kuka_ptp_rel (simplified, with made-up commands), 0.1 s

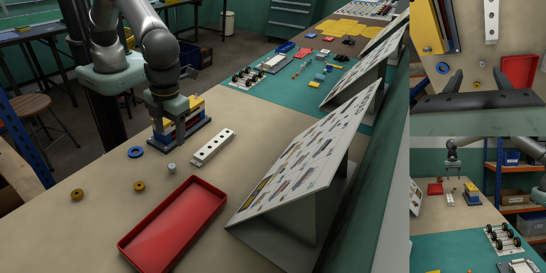R joints 19 52 -5 58 4 71 -113, 665 -249 122, -1 0 -100, 100 -1 -1, 66. Torso joints 474. Camera 1042 -588 516, -48 62 -63, 79 61 0

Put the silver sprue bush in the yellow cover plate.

PTP_REL {A1 0.21, A2 1.46, A3 0.24, A4 -0.04, A5 -0.14, A6 -1.55, A7 -0.51}
GRIP(41.9)
